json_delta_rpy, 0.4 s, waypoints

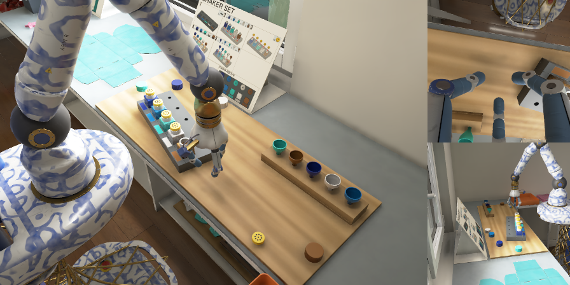R 368 -166 106, 0 1 -100, 36 93 1, 46, tips 0 -31 147, 27 15 147, -27 15 146. Base. Camera -40 -661 798, 47 55 -69, 75 -66 -2

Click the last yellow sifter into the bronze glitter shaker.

{"arm": {"position": {"x": -13.6, "y": -96.3, "z": -13.3}, "rotation": {"roll": -0.6, "pitch": 0.0, "yaw": -0.8}, "thumb": {"thumb_x": 0.0, "thumb_y": 0.3, "thumb_z": -0.7}, "index": {"index_x": -0.2, "index_y": -0.4, "index_z": -0.6}, "middle": {"middle_x": -0.2, "middle_y": 0.2, "middle_z": 0.0}}}
